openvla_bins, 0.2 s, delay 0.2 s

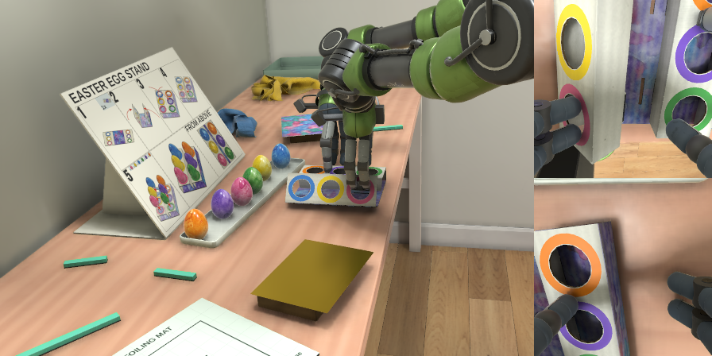R 137 -35 1201, 2 98 20, 35 -19 92, 69, tips 0 -44 145, 12 42 147, -12 42 147. L 178 -11 1074, 13 86 49, 29 -51 81, 63, tips 0 41 141, 12 -39 142, -12 -39 142. Base. Camera 462, -9 -92 -37

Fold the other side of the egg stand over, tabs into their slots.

128 128 128 128 128 128 138 128 128 128 128 128 128 128 128 128 130 126 134 128 128 128 132 128 128 128 128 128 128 128 128 128 128 128 128
